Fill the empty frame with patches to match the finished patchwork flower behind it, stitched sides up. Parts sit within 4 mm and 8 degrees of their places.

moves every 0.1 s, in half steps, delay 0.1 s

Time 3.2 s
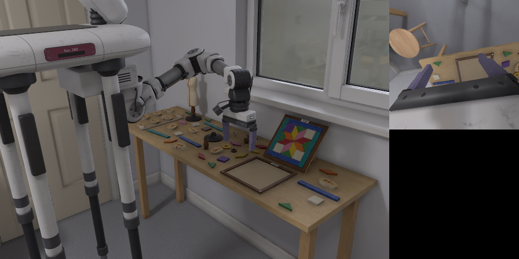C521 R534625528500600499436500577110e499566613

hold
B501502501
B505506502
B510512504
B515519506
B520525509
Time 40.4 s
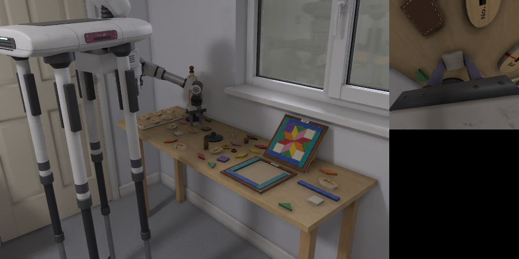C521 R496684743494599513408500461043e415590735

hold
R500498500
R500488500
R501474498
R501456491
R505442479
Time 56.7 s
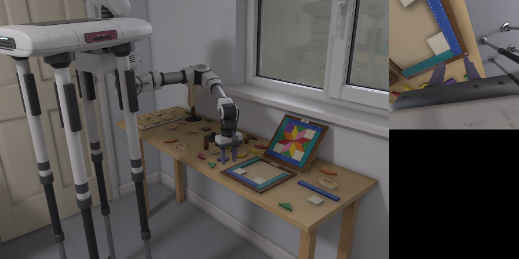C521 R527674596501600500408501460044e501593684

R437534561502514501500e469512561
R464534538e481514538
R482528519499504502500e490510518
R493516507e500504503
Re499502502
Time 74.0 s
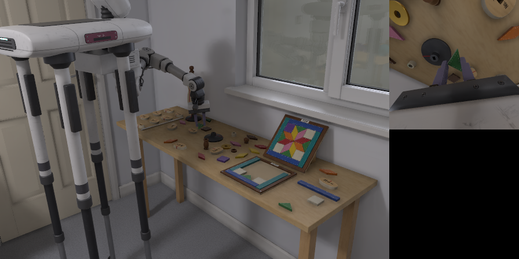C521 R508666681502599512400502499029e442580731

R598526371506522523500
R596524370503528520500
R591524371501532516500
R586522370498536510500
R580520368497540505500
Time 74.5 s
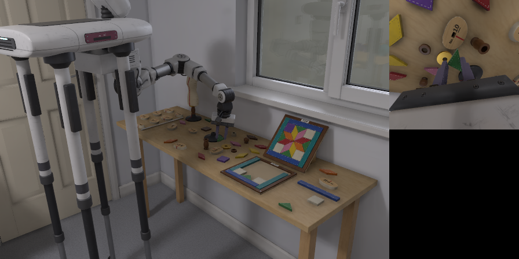C521 R532673649489598516404486522029e484588708

R577518366494544501500
R569514363491546499500
R564510364488546496500
R555508365487546494500
R549506371487546494500
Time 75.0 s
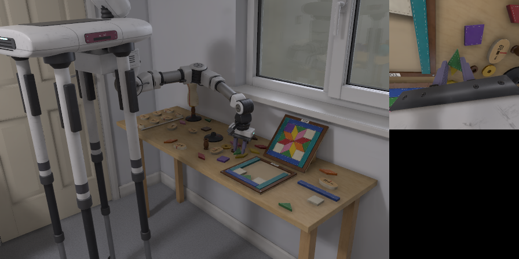C521 R549676615495599512419489557029e503595681

R535508388486540495500
R522512413486534495500
R506508446485526497500
R495502469487520498500
R494498488490512498500
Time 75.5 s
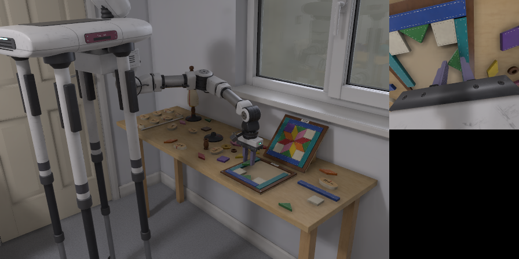C521 R553678595500600502437498578029e507600670

R497498498496504499500
hold
hold
hold
R500506500
R499512502
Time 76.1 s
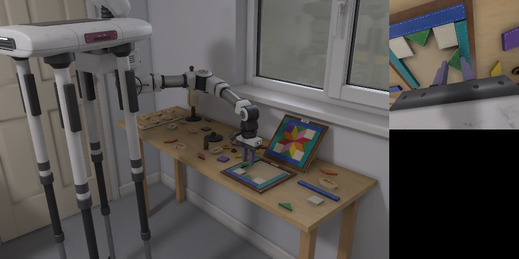C521 R553678595500600500439500579029e506600671

R499516502
R500516500
R500512500
R499508502
R498504503
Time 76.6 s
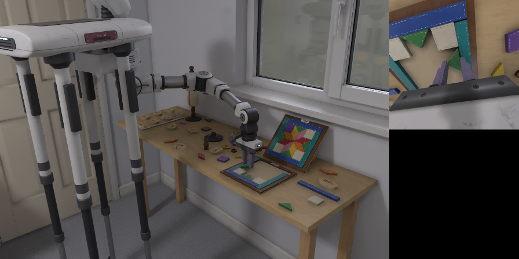C521 R553681595500600500439500579029e506602670

hold
R499500502
hold
hold
hold
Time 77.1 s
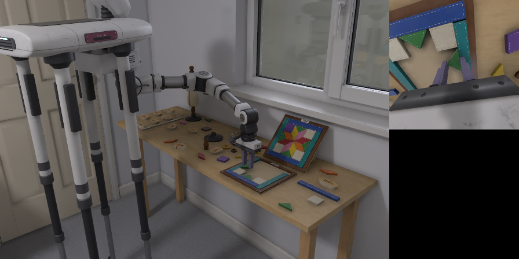C521 R553681596500600500439500579029e506602671

hold
R500500500500500500510
R500500500500500500505
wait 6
R500492500
R499482502
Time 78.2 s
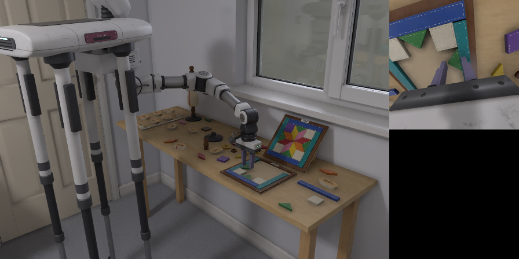C521 R553681596500600500439500579034e506601671

R493470507500496500500
R481464513500492500511
R460472528500480500500e485488546
R439484545500468500500
R414496564500454500500
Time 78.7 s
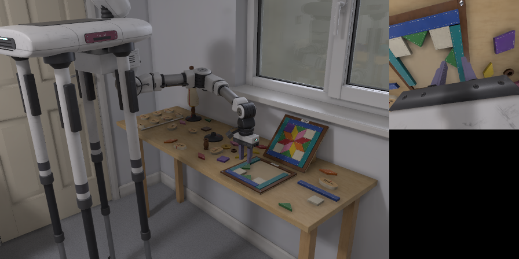C521 R547675599500600500432500573043e503598680

R397498577500446500500
R387500584500440500500
R384500585500440500500
R388502583500440500500
R393506579500444500500
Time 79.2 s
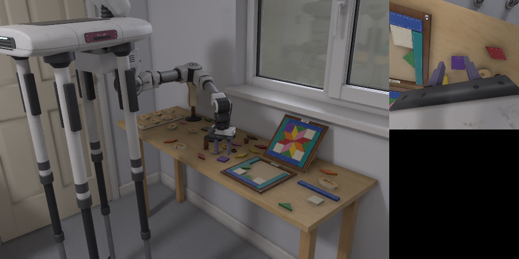C521 R521675618501600500406501534045e488594704

R411518564499452502500
R431532549499464502500
R458534529500478503500
R478528514502490501500
R492514504502496501500
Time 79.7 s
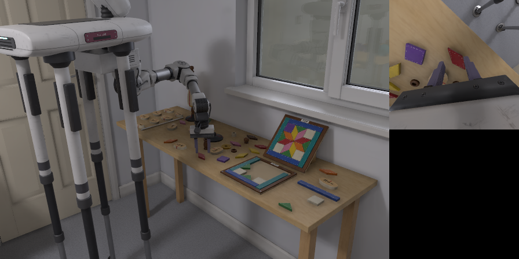C521 R503680631500600500400500502045e477597715

R499506502
hold
hold
hold
R499508502
R499514502
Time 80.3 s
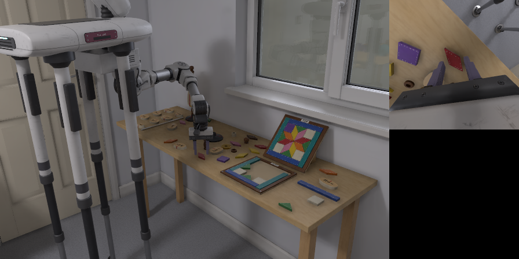C521 R502682632500600500400500501045e477597715

R499516502
R502510501498500499482
hold
hold
R498500499
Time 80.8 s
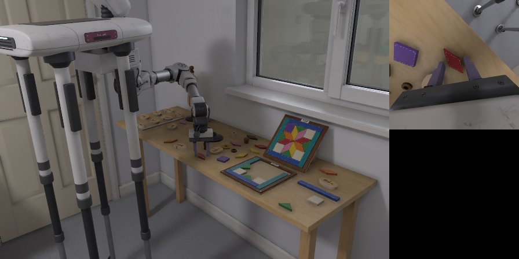C521 R502684632500600500400500501045e477599715

hold
hold
hold
hold
R500498500
R500490500
